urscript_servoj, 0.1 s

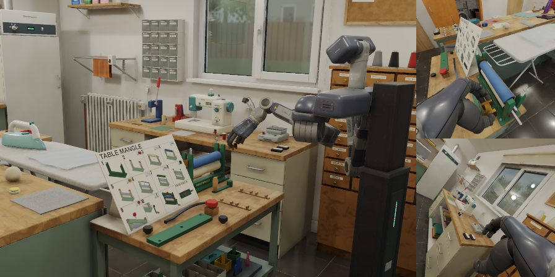R joints 47 34 -7 127 22 -88 -4, 461 -422 279, 55 -20 -81, 76 -28 59, 56, tips 15 11 125, 23 82 126, 7 82 125, -10 40 66, -22 39 60. L joints -66 77 69 84 -104 -80 92, 556 128 193, 49 -2 -87, 12 -99 9, 26, tips 15 -26 124, 24 -68 125, 6 -67 125, -10 -41 57, -21 -40 52. Torso joints 553. Base. Camera -821 1450 644, 74 -63 -22, -64 -77 3
servoj([0.8252, 0.5887, -0.1209, 2.2178, 0.3753, -1.5289, -0.0622]) # right
rq_move(106) # right
set_thumb([0.015, 0.011, 0.125]) # right
set_index([0.023, 0.082, 0.126]) # right
set_middle([0.007, 0.082, 0.125]) # right
set_ring([-0.010, 0.040, 0.066]) # right
set_little([-0.022, 0.039, 0.060]) # right
servoj([-1.1451, 1.3439, 1.2129, 1.4622, -1.8095, -1.3885, 1.6141]) # left
rq_move(186) # left
set_thumb([0.015, -0.026, 0.124]) # left
set_index([0.024, -0.068, 0.125]) # left
set_middle([0.006, -0.067, 0.125]) # left
set_ring([-0.010, -0.041, 0.057]) # left
set_little([-0.021, -0.040, 0.052]) # left
set_torso([0.553])
set_base([0.000, 0.000, 0.0000])

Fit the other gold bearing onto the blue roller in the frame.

servoj([0.8247, 0.5872, -0.1216, 2.2175, 0.3743, -1.5276, -0.0623]) # right
set_ring([-0.010, 0.040, 0.065]) # right
set_little([-0.021, 0.039, 0.059]) # right
servoj([-0.9696, 1.4414, 1.1619, 1.1910, -1.8905, -1.4866, 1.6951]) # left
rq_move(226) # left
set_thumb([0.016, -0.038, 0.121]) # left
set_index([0.023, -0.063, 0.124]) # left
set_middle([0.006, -0.061, 0.123]) # left
set_ring([-0.010, -0.042, 0.056]) # left
set_little([-0.021, -0.040, 0.051]) # left
set_base([0.000, 0.000, -0.0002])
